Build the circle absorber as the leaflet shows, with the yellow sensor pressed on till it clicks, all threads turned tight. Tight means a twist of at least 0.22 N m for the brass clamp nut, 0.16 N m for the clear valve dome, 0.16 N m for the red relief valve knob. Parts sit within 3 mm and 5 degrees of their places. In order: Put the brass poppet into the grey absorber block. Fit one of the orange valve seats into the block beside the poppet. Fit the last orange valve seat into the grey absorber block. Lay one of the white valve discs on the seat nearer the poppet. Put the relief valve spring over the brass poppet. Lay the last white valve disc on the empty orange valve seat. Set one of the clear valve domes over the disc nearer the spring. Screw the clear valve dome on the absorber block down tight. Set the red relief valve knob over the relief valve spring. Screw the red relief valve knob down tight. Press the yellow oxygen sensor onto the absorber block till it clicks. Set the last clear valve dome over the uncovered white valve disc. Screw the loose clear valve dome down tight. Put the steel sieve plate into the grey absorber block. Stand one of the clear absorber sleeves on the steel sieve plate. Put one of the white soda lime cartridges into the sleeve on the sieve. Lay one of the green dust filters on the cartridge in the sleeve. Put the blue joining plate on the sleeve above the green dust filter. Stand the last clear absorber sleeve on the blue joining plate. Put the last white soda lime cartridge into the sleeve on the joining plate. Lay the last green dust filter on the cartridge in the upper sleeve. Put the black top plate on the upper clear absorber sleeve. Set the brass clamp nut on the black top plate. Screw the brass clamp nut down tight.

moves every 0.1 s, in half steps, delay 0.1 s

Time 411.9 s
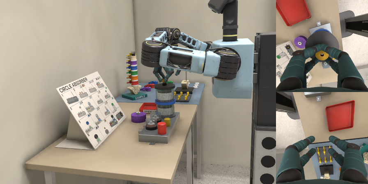C513 R547571661499600500409500541033t519475631i519525631m481525631r481475631e610546693 L529569607500600500571500429000t520501627i519494628m481487630r481514631e512528533

L503500492500642500500e501492497
L503500492500634500500
L503500492502596499500
hold
hold
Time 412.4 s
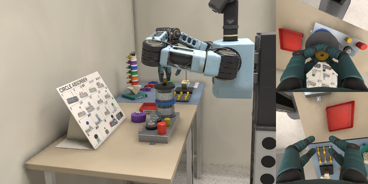C513 R547571661499600500409500541033t519475631i519525631m481525631r481475631e609546693 L529569606500600500497500400000t520501627i519494628m481487630r481514631e512528532

L501500493499504498500
hold
hold
hold
L502498495500500500500
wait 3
Lt499497498i500513493m500519491r500480491
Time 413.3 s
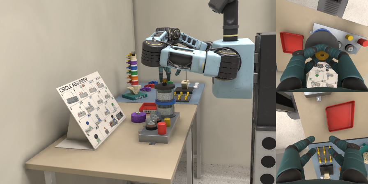C513 R547571661499600500409500541033t519475631i519525631m481525631r481475631e609546693 L529569606500600500495500400000t520501627i519494628m481487630r481514631e512528532

Lt499505501i500503498m500510496r500489495
Lt499517503i500489501m500497499r500502499
Lt499522504i500482503m500490501r500508501
L500500496t499522503i500480503m500490501r500509501
Li500483502m500491501r500509501
L502500499t499504500i500493500m500495500r500504500
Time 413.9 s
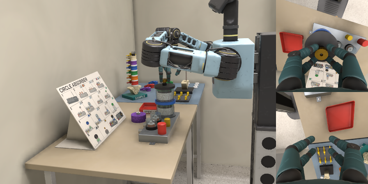C513 R547571661499600500409500541033t519475631i519525631m481525631r481475631e610546693 L529568606500600500495500400024t519521631i519481631m481480631r481520631e512528532

Lt500499500i500499500m500499500r500501500
Li500503500
L497500495t500497500i500503500
L496500495500482500500m500501500
L497500495500442500500t500499500
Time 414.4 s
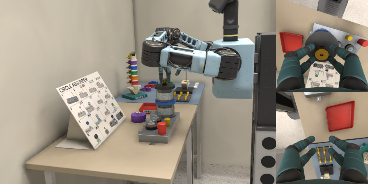C513 R547571661499600500409500541033t519475631i519525631m481525631r481475631e610546693 L529569606500600500495500400031t519524631i519476631m481476631r481523631e512528532

L500498496500402500500
L501498497500374500500
L501498497500364500500
L501500497500362500500
L501500497500362500500
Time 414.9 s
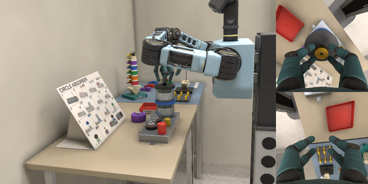C513 R547571661499600500409500541033t519475631i519525631m481525631r481475631e610546693 L528569606500600500564500423030t519523631i519476631m481477631r481523631e513526532

L503498497500362500500
L503498497500362500500
L503500497500360500500e505478496
L501500497500360500500
L501498497501360502500
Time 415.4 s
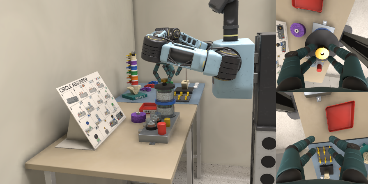C513 R547571661499600500409500541033t519475631i519525631m481525631r481475631e610546693 L528569606501600500599499512030t519523631i519476631m481477631r481523631e513522531

L501498497501362502500
L501498497500362500500
L501500497500362500500
L501498497500360500500
L503500497500360500500e510472498
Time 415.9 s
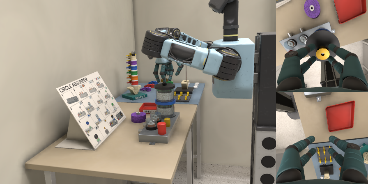C513 R547571661499600500409500541033t519475631i519525631m481525631r481475631e610546693 L528569606500600500544500590030t519523631i519476631m481477631r481523631e515518530

L503498497500362500500
L503498497500362500500
L501498497500362500500
L501498497500362500500
L501500497500360500500
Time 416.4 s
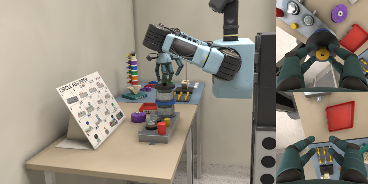C513 R547571661499600500409500541033t519475631i519525631m481525631r481475631e610546693 L528569606500600500448500586030t519523631i519476631m481477631r481523631e517512530

L501500497500360500500
L501500497500360500500e521466502
L503498497500362500500
L503498497500362500500
L504498498500362500500
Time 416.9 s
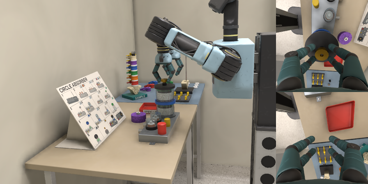C513 R547571661499600500409500541033t519475631i519525631m481525631r481475631e610546693 L528569606500600500400500503030t519523631i519476631m481477631r481523631e521505530

L501500497500362500500
L501498497500362500500
L501498497500362500500
L501498497500378500500
L501500497500418500500
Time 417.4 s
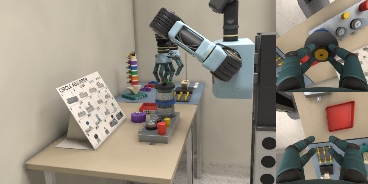C513 R547571661499600500409500541033t519475631i519525631m481525631r481475631e610546693 L528569606500600500443500418030t519523631i519476631m481477631r481523631e526498531

hold
hold
Lt500495500i500505500m500505500r500495500
hold
Li500505500r500495500
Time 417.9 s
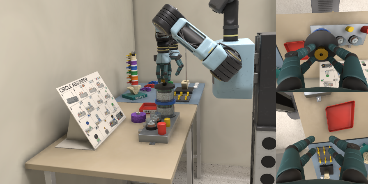C513 R547571661499600500409500541033t519475631i519525631m481525631r481475631e610546693 L528569606500600500466500406027t519521631i519478631m481479631r481522631e527497531

Lt500495500i500505500m500505500r500495500
Lt500495500i500505500m500505500r500495500
Li500505500r500495500
Lt500495500i500505500m500499500r500495500
Lt500495500i500500499m500499500r500495500
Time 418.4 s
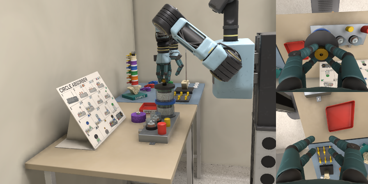C513 R547571661499600500409500541033t519475631i519525631m481525631r481475631e610546693 L528569606500600500466500406014t519514631i519484631m481483631r481515631e527497531

Lt500501500i500499500r500495500
Lt500496498i500508497m500509497r500493497
Lt500492496i500517494m500518494r500486493
Lt500490496i500518493m500518493r500486493
Lr500486493
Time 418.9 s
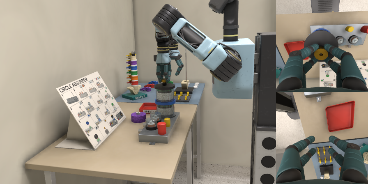C513 R547571661499600500409500541033t519475631i519525631m481525631r481475631e610546693 L528569606500600500466500406007t519510630i519487631m481486630r481510630e527497531

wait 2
Lt499493497i500516493m500515494r500486493
Lt499492496i500518492m500517492r500484492
Li500517492m500516493
L503498497500516500500i500518492m500517492
L503496497500556500500t499491495i500520490m500519491r500482490
L503496497500598500500t499490495m500520490r500481489
L502496495502626499500r500481490
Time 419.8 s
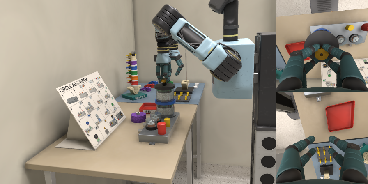C513 R547571661499600500409500541033t519475631i519525631m481525631r481475631e610546693 L528569606500600500457500409005t519509629i519488630m481488630r481510630e526498531

L502496495502636499500i500520490
L502496495500638500500
L502496495500640500500
L502496495501640502500
L502496495500640500500
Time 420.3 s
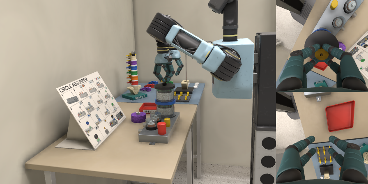C513 R547571661499600500409500541033t519475631i519525631m481525631r481475631e610546693 L528569606500600500402500481004t519509629i519488630m481488630r481510630e521505530

L502496495500640500500e486528502
L502496495500640500500
L501496493503640501500
L501496493503640501500
L501496493501638502500
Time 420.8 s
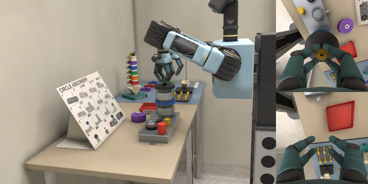C513 R547571661499600500409500541033t519475631i519525631m481525631r481475631e609546693 L528569606500600500438500579004t520509629i519489630m481489630r481510630e517513530

L501496493500638500500
L499496494500640500500
L499496494500640500500
L500496496500640500500
L500496496501640502500e494520505
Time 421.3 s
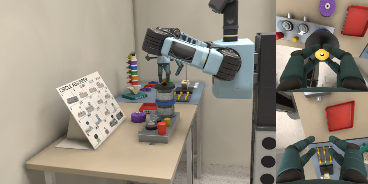C513 R547571661499600500409500541033t519475631i519525631m481525631r481475631e609546693 L528569606500600500523500597003t520509629i519489630m481489630r481511630e515517530

L500496496500640500500
L500496496500640500500
L500496496500640500500
L502496495502640499500
L501496493502638499500
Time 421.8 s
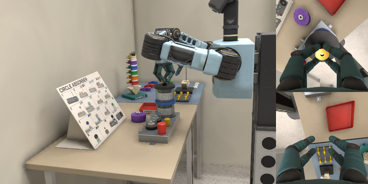C513 R547571661499600500409500541033t519475631i519525631m481525631r481475631e610546693 L528569606500600499594500533003t520509629i519489630m481490630r481511630e513522531

L501496493500638500500
L501496493501640502500
L501496493501640502500
L499496494500640500500e499510503
L499496494500640500500
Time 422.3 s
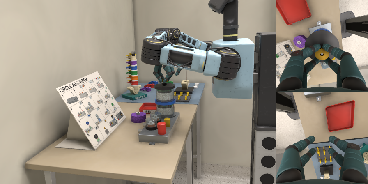C513 R547571661499600500409500541033t519475631i519525631m481525631r481475631e609546693 L528569606500600500573500431003t520509629i519489630m481490630r481511630e512527532

L499496494500640500500
L499496494500622500500
L499496494500582500500
hold
hold
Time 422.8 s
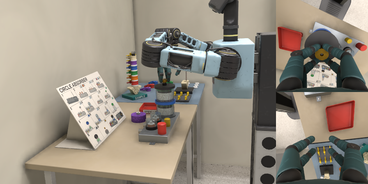C513 R547571661499600500409500541033t519475631i519525631m481525631r481475631e609546693 L528569606500600500502500400004t520509629i519489630m481489630r481510630e512529532

hold
hold
L500498496
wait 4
Lt499493497i500516492m500514493r500484492
Lt499502500i500505497m500503498r500496497
Lt499512502i500492500m500491501r500509500
Lt499514502i500489501m500488501r500513501
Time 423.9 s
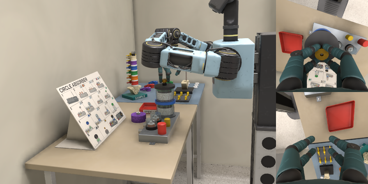C513 R547571661499600500409500541033t519475631i519525631m481525631r481475631e609546693 L528569606500600500495500400005t520509629i519488630m481489630r481511630e512529532

Lt499514502i500488501m500488501r500514501
Li500490501m500490501r500509501
L504500498t500502500i500495500m500496500r500503500
Li500499500m500500501
L503498497500472500500i500502500m500501500r500499500
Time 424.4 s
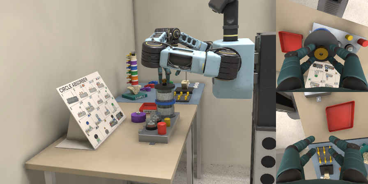C513 R547571661500600500409500541033t519475631i519525631m481525631r481475631e610546693 L528569606500600500496500400033t519525631i519475631m481475631r481524631e512529532

L501498497500430500500
L500496496500392500500m500501500
L501498497500370500500
L503498497500364500500
L503498497501362502500
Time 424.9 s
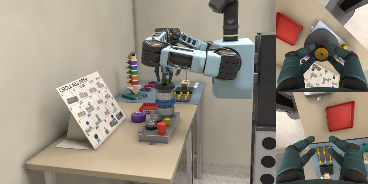C513 R547571661499600500409500541033t519475631i519525631m481525631r481475631e610546693 L528569606500600499544499410030t519524631i519477631m481477631r481523631e512527532

L501498497501360502500
L501498497500360500500
L501498497502360499500
L501500497500362500500e505478496
L503500497500362500500
